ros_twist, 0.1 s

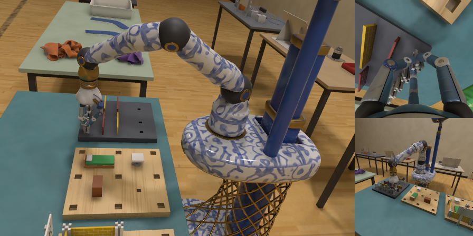R 574 -76 48, -1 0 -100, 100 -1 -1, 10, tips 0 -5 145, 13 7 145, -17 9 146. Base. Camera 497 920 692, -22 -83 -51, -98 17 15

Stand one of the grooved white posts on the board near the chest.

twist: {linear: {x: 0.006, y: 0.002, z: 0.073}, angular: {x: 0.00, y: 0.00, z: 0.00}}
gripper: {position: 0.000}
thumb: {thumb_x: 0.000, thumb_y: 0.000, thumb_z: 0.000}
index: {index_x: 0.000, index_y: 0.000, index_z: 0.000}
middle: {middle_x: 0.000, middle_y: 0.000, middle_z: 0.000}
cmd_vel: {linear: {x: 0.000, y: 0.000}, angular: {z: 0.00}}
